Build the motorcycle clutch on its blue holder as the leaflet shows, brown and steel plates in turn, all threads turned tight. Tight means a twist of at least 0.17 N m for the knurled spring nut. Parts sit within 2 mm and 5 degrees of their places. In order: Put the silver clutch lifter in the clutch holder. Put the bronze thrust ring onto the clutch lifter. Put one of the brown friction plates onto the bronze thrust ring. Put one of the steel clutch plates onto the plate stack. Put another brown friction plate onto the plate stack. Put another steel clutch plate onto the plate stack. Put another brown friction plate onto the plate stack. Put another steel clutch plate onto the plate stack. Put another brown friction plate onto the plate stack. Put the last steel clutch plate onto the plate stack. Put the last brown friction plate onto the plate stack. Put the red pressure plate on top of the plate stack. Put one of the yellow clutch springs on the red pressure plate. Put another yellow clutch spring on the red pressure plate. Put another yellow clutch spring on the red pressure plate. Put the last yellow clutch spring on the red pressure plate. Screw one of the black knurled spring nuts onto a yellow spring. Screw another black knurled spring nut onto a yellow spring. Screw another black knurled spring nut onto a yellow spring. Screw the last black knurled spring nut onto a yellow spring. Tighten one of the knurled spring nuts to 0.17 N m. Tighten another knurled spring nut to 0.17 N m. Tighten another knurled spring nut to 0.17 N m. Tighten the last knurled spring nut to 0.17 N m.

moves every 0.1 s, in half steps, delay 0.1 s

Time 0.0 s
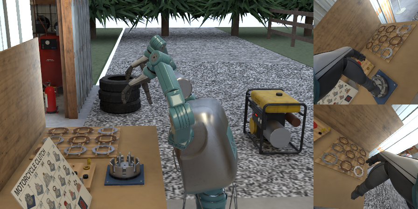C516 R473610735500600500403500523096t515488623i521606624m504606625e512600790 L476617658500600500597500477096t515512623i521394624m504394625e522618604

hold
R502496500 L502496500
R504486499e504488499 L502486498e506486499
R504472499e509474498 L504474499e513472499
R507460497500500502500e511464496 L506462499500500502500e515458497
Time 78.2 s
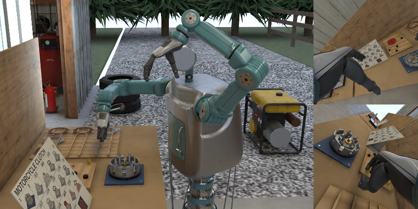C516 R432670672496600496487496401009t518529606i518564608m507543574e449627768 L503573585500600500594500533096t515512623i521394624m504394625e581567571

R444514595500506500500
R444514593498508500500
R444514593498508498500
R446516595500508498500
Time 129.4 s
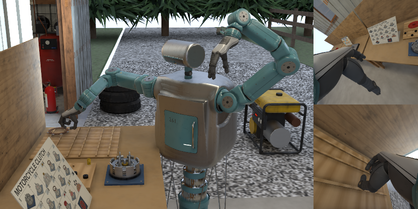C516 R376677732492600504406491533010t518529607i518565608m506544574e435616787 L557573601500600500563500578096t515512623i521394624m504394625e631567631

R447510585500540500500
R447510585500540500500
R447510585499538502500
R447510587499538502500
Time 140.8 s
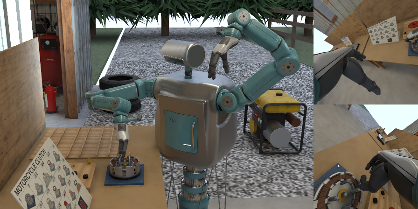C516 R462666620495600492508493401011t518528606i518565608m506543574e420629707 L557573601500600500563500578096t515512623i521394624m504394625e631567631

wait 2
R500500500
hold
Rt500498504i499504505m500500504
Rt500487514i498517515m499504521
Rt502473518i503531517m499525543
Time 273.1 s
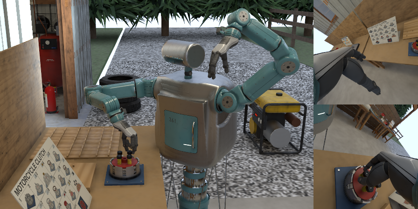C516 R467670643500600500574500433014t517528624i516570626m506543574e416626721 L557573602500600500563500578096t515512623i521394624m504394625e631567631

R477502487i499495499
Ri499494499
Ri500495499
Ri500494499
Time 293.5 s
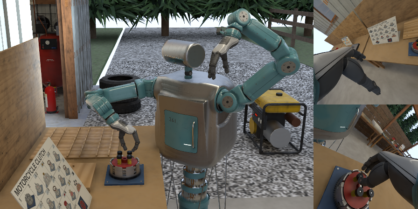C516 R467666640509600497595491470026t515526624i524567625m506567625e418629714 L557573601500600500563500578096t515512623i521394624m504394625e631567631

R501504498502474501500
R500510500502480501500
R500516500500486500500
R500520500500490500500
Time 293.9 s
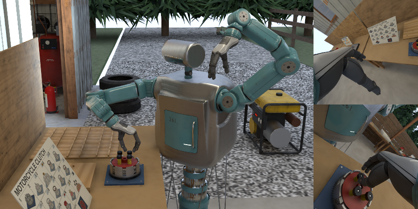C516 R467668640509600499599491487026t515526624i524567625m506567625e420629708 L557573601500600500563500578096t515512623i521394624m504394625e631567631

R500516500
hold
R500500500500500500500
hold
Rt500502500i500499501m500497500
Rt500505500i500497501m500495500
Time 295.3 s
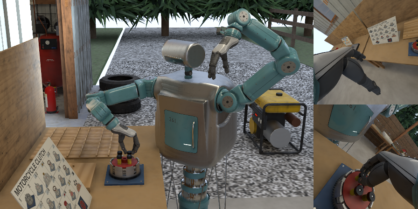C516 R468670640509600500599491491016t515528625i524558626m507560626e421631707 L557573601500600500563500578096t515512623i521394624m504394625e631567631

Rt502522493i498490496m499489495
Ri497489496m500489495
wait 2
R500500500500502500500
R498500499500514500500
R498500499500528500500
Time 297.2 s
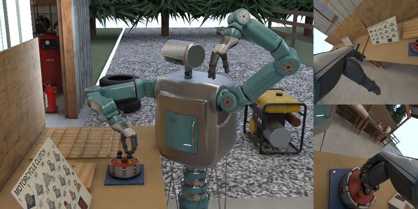C516 R468670640507600495575491435012t509531623i524556625m504559625e416628722 L557573601500600500563500578096t515512623i521394624m504394625e631567631

R499498497500514500500
R497500498500512500500e498490506
R497500498500512500500
R499500497500514500500
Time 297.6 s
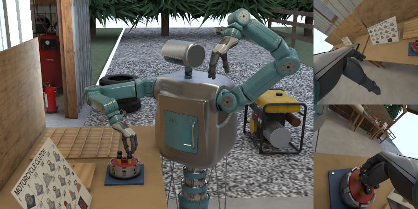C516 R468670640506600494570492429011t515531624i525555625m505560626e416627723 L557573601500600500563500578096t515512623i521394624m504394625e631567631

R498500496500514500500
R498500496500512500500
hold
hold
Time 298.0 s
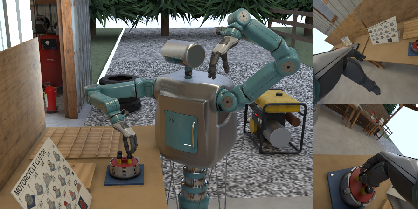C516 R468670640506600494563492423011t515531624i525555625m505560626e416626724 L557573601500600500563500578096t515512623i521394624m504394625e631567631

hold
R500500500500500500500
Ri495486494m500482491
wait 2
R500500500500500500500
hold
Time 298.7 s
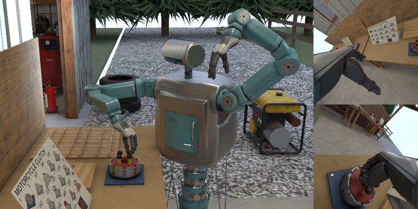C516 R468670641506600494564492424012t514531624i524555625m505560626e415626724 L557573601500600500563500578096t515512623i521394624m504394625e631567631

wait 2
Rt506521493i497490496m500487494
Rt502506498i499497499m500496498
Rt500499500i500501500m500501500
Rt501499500i500501500m500501500
Rt501499500i500502500m500501500
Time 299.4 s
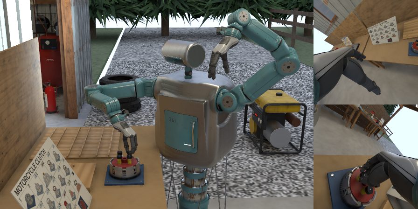C516 R468670641506600494564492424014t513529624i524556625m504561626e415626724 L557573601500600500563500578096t515512623i521394624m504394625e631567631

Rt501498500i500503500m500502500
Rt501495500i500509500m500506500
Ri500510500m501506499
Rt501499500m502503499
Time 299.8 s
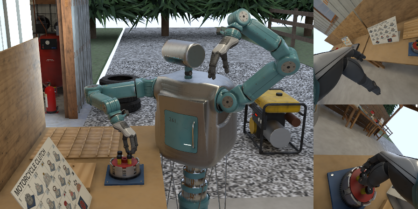C516 R468670641506600494564492423021t514527624i524561625m504564626e415626724 L557573601500600500563500578096t515512623i521394624m504394625e631567631

Ri499503500
hold
Rt500501500
Ri500499500
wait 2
R498492499500496500500
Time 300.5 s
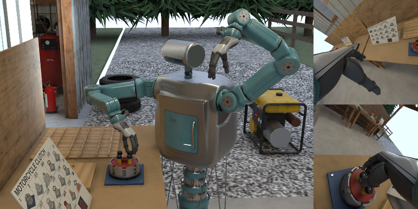C516 R468670641506600494564492423027t515526624i524567625m506568625e415626724 L557573601500600500563500578096t515512623i521394624m504394625e631567631

R498482496500490500500
R498480496499484502500
R498486499500482500500
R500492500498476499500
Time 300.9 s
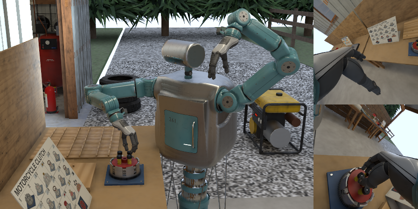C516 R467667640506600494569492428026t515526624i524567625m506568625e416625723 L557573601500600500563500578096t515512623i521394624m504394625e631567631

R501496498498468499500
R500500500500464500500
R500500500500464500500
R500500500500464500500
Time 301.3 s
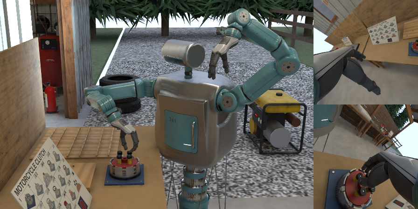C516 R467666640507600495582491444026t515526624i524567625m506568625e416627719 L557573601500600500563500578096t515512623i521394624m504394625e631567631

R500500500500464500500
R500500500502464501500e510498466
R500500500502464501500
R501500498500466500500
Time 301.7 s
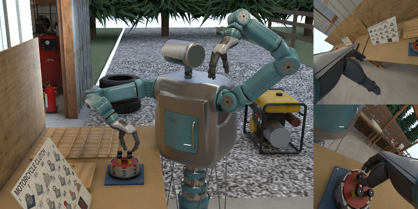C516 R467666640509600497594491468026t515526624i524567625m506568625e418628713 L557573601500600500563500578096t515512623i521394624m504394625e631567631

R501502498500472500500
R500508500500480500500
R500514500500486500500
R500518500500488500500
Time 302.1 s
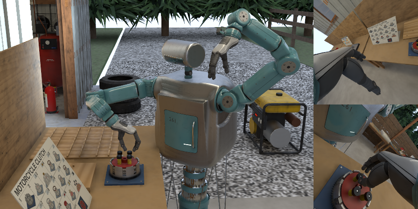C516 R467667640509600499599491488026t515526624i524567625m506568625e420629707 L557573601500600500563500578096t515512623i521394624m504394625e631567631

R498516499500490500500
R498510499
R500504500
hold
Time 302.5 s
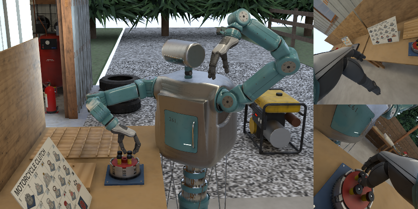C516 R467670640509600500599491495026t515526624i524567625m506568625e421631706 L557573601500600500563500578096t515512623i521394624m504394625e631567631

hold
Rt500504500i500496500m500495500
hold
Rt500504500i500496500m500495500
Rt500499500i500496500m500495500
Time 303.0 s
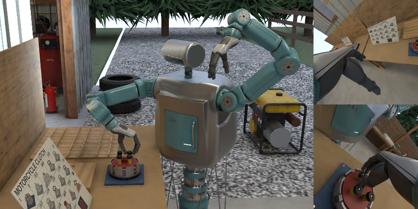C516 R467670640509600500599491495021t515528624i524564625m506564625e421631706 L557573601500600500563500578096t515512623i521394624m504394625e631567631

Ri500496500m500495500
Ri500495500m500499500
Rt501507499i500498500m500497499
Rt502519495i499494498m500493496
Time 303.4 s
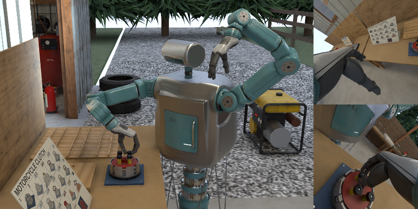C516 R468670640509600500599491495019t515526624i524560626m506561626e421631706 L557573601500600500563500578096t515512623i521394624m504394625e631567631

Rt502524493i498492496m499490495
Rt502521493i498491496
Rt502521493i498489496m499489495
Rm500489496
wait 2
R502500501500508500500
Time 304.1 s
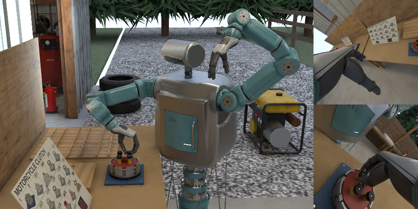C516 R467670640509600500599491495014t514530624i524560625m506559625e421631706 L557573601500600500563500578096t515512623i521394624m504394625e631567631

R502500501500522500500t503523492m499489495
R501500503500532500500
R501500503500536500500t505525491i498488496m499488494e485490533
R500500500500538500500t505526491
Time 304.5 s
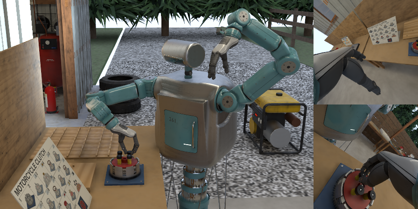C516 R467670640509600498598491482014t513530624i524559625m506559626e420631710 L557573601500600500563500578096t515512623i521394624m504394625e631567631

R500500500500536500500t505523493i498491497m500489495
R500500500500536500500t506523492
R500500500500536500500t508525491i497490496m499487494
R500500500500538500500t509528489i497488495m499485492
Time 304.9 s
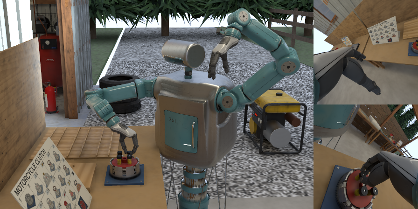C516 R467670640508600496590492456013t511531624i524558625m507560626e417629716 L557573601500600500563500578096t515512623i521394624m504394625e631567631

R500500500498538499500t511529488m499484492
R498500499500538500500
R498500499500536500500t514529488m499483491
R498500499500530500500
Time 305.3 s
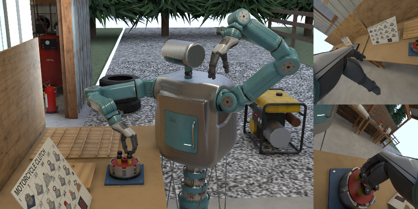C516 R467670640506600494575491434012t508532623i524557624m507560626e416628722 L557573601500600500563500578096t515512623i521394624m504394625e631567631

hold
Rt516528488i496487494m497483491
hold
hold
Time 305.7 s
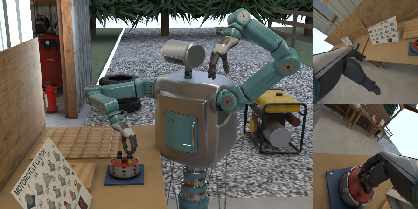C516 R467670640506600493566491425012t509533623i525559625m508559625e416627724 L557573601500600500563500578096t515512623i521394624m504394625e631567631

Rt509514496i498492498m499492497
Rt499500500i500499500m501501500
Rt500499500i501500500m501502500
Rt501499500i500501500m501502500
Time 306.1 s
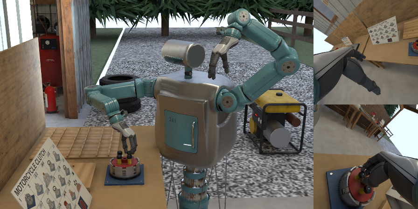C516 R467670640506600493566491425014t508531623i524560625m507560625e416627724 L557573601500600500563500578096t515512623i521394624m504394625e631567631

Rt502498500i500502500m501502500
Rt501498500i500503500m501502500
Rt504495501i500506500m500507500
Rt505496501
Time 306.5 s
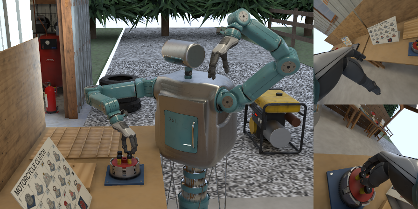C516 R467670640506600493566491425019t509529623i525563625m508563626e416627724 L557573601500600500563500578096t515512623i521394624m504394625e631567631

Rt505498501i499503500m499504500
Rm499500500
hold
Rt501500500
hold
Rt501500500
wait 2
R499484497500494500500e500486493
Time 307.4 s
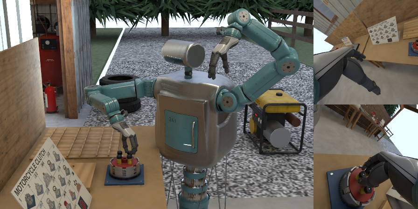C516 R467670640506600493566491425026t515526624i524567625m507567625e416627724 L557573601500600500563500578096t515512623i521394624m504394625e631567631

R494474494500486500500
R482480481500478500500
R470492466500474500500
R464498460500470500500
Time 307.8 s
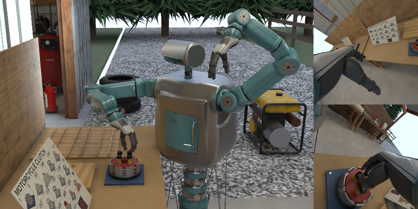C516 R466667638506600494572491431026t515526624i524567625m507567625e416625722 L557573601500600500563500578096t515512623i521394624m504394625e631567631

R464500460500470500500
R470504466500474500500
R478508476500480500500
R489516488499486502500
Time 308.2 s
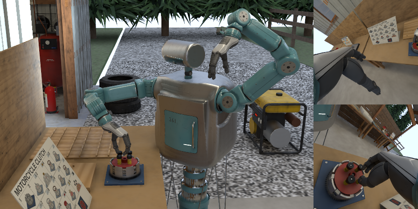C516 R458667630508600496585491448026t515526624i524567625m507567625e419627712 L557573601500600500563500578096t515512623i521394624m504394625e631567631

R495522497499492502500
R500516500
hold
hold
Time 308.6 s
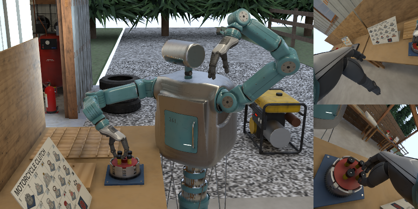C516 R457670629508600496588491454026t515526624i524567625m507567625e420629709 L557573601500600500563500578096t515512623i521394624m504394625e631567631

hold
Rt500505500i500495500m500495500
hold
Rt500505500i500495500m500494500
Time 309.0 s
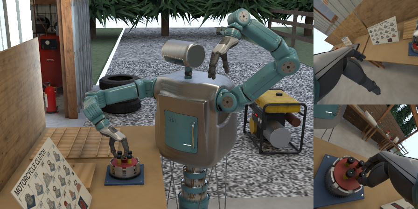C516 R457670629508600496588491454022t515528625i524565625m507565626e420629709 L557573601500600500563500578096t515512623i521394624m504394625e631567631

Rt500499500i500495500m500494500
Rt500499500i500495500m500499500
Ri500495500
Rt501511498i499498499m499495498
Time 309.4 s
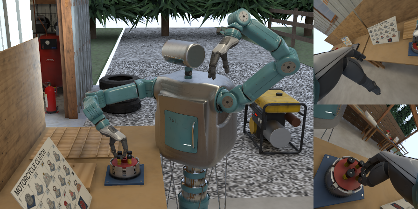C516 R457670629508600496588491454019t515527625i524560626m507562626e420629709 L557573601500600500563500578096t515512623i521394624m504394625e631567631

Rt502519494i499495497m499491496
Ri499494497m499491496
Rt501517495i499493498
Rm500490496
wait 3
R500500500500506500500
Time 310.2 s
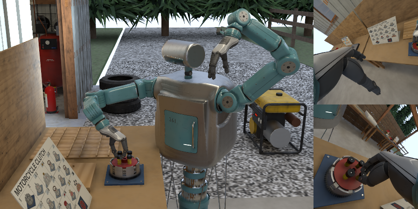C516 R457670629508600496588491454015t516530624i524559625m507561626e420629709 L557573601500600500563500578096t515512623i521394624m504394625e631567631

R500500500500520500500
R500500500500530500500e490488527
R500500500500534500500
R500500500500534500500
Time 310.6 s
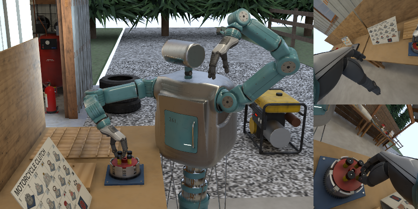C516 R457670629507600495580491441015t515530624i524559625m507561626e419628712 L557573601500600500563500578096t515512623i521394624m504394625e631567631

R500500500500534500500
R498500499500532500500
R498500499500532500500
R498500499500534500500t503518495
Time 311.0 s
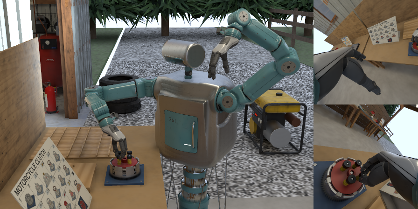C516 R457670629505600494564492423015t514530624i524559625m507561626e417626717 L557573601500600500563500578096t515512623i521394624m504394625e631567631

R498498499500534500500t503517495
R500500500500534500500t503519494i498493497m499489495
R499500502500534500500t504521493i498492497m499488495e497486508
R497500501500534500500t505523492i498491496m498487494
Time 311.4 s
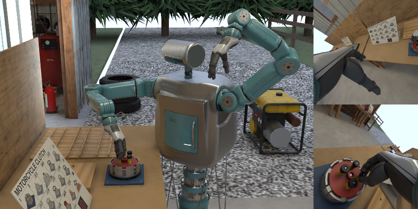C516 R457670629503600492543492410014t513530624i524558625m507562626e416624719 L557573601500600500563500578096t515512623i521394624m504394625e631567631

R497500501500534500500i498491497
R497500501500534500500
R498500499500534500500
R498498499500526500500
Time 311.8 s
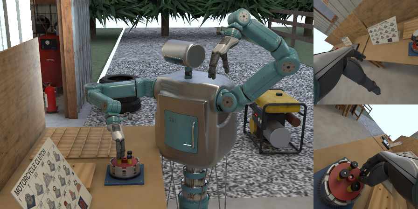C516 R457670629502600492520491402013t513532624i525559625m505561626e416623720 L557573601500600500563500578096t515512623i521394624m504394625e631567631

R498498499500514500500
hold
Rt508522493i497490496
hold
Rt504511497i499495498m500493497
Rt500500499i501500500m500500501
Rt500499500i500501500m500501500
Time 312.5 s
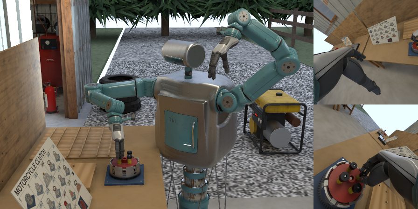C516 R457670629501600491511491401014t512531624i524559625m505561626e416623720 L557573601500600500563500578096t515512623i521394624m504394625e631567631

R497500501t500499500i500502500m500502500
Rt500499500i500502500m500502499
Rt500498500i500502500m500503500
Rt501496500i500507500m500504500
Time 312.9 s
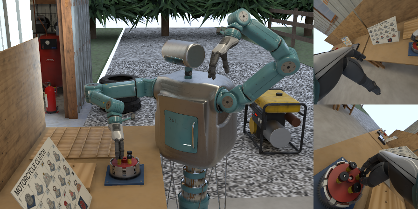C516 R457670629501600491511491401019t512529624i525562625m505564626e416623720 L557573601500600500563500578096t515512623i521394624m504394625e631567631

Rt502498500i499506500m501503500
Rt503499500i499504500m501502499
hold
hold
hold
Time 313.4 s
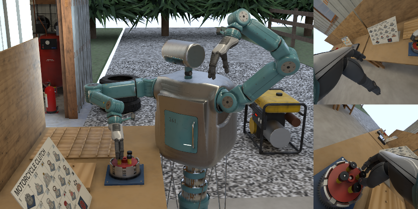C516 R457670629501600491511491401026t515526624i524567625m506567625e416623720 L557573601500600500563500578096t515512623i521394624m504394625e631567631

hold
Rt501500500
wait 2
R500492500500494500500
R500484500500486500500
R498482499500482500500
R500486500500480500500
